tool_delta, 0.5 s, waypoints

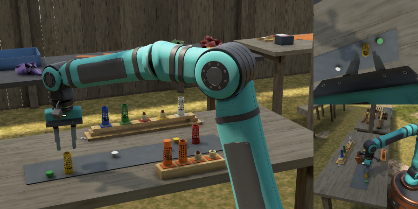R -303 534 1317, 0 100 0, -97 0 -24, 37. Camera 634, -1 30 96, 100 3 0

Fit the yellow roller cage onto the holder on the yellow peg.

R500500530
